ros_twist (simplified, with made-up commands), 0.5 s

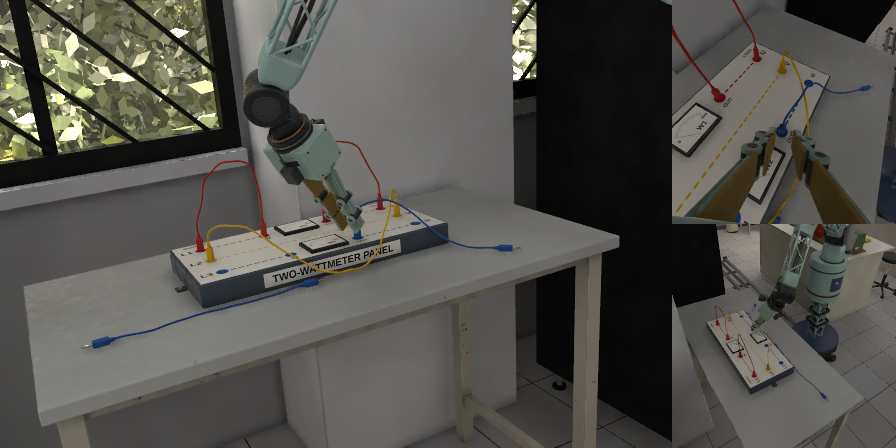R 303 -815 102, -50 -18 -85, -36 93 2, 30. Camera 895 408 521, -40 -87 -30, -89 44 -9

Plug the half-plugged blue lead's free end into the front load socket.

twist: {linear: {x: -0.038, y: 0.063, z: 0.086}, angular: {x: 0.44, y: -0.10, z: 0.44}}
gripper: {position: 0.030}
